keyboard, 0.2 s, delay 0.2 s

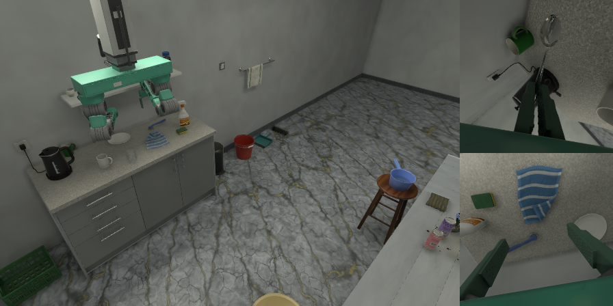R -710 1067 2215, 0 100 0, -72 0 -69, 104. L -1134 1205 1963, -73 63 -28, 67 55 -50, 8. Base. Camera 1411, 0 58 81, 100 1 0

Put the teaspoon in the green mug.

L> a36 r2 s1 k5 e6 x8
